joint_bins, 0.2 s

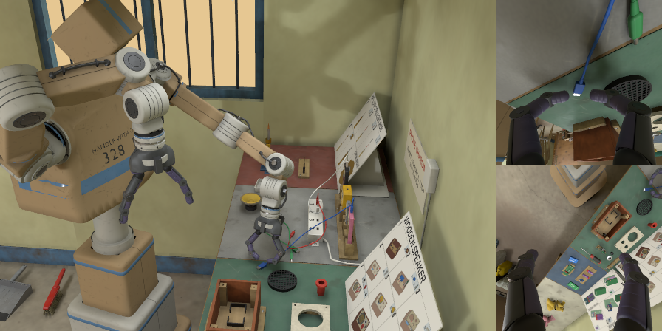R joints 145 31 -115 107 -84 45 108, 342 -261 1251, 0 0 -100, 64 77 0, 126, tips 0 -74 146, 0 74 147. L joints 53 14 -58 42 -69 -17 -92, 434 152 818, -2 -35 -94, 98 -20 5, 29, tips 0 23 130, 0 -22 131. Torso joints 613. Base. Camera 858 -1057 1854, -32 82 -48, 93 36 -1

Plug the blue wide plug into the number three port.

128 128 128 128 128 128 128 255 128 128 128 128 128 128 131 120 120 109 133 135 111 58 128 128 128 128 128 128 128 128 128 128
